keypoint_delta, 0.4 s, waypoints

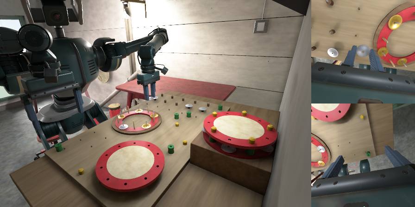R -283 212 432, 0 100 0, -64 0 -77, 110. L -42 297 780, 1 100 0, -64 1 -77, 35. Base. Camera 376, -2 40 92, 100 5 0

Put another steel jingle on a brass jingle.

R500500500 L446503453505500506494501493 B500500500
